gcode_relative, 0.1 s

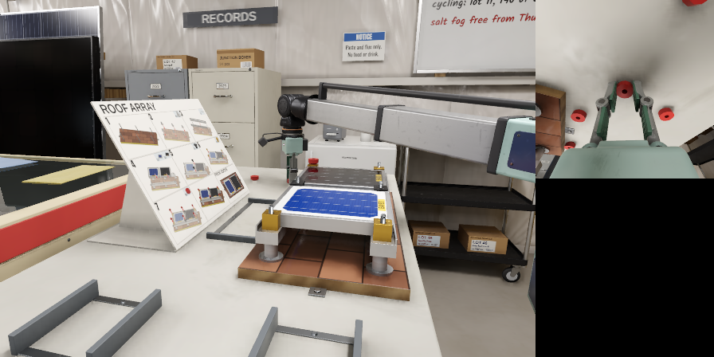R 534 788 897, 0 0 -100, 84 54 0, 25. Base. Camera -542 378 1157, 89 41 -22, 42 -91 0

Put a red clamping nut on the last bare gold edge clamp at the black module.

G91 G1 X0.0 Y0.0 Z0.0 A0.0 B0.0 C0.0 S15.9
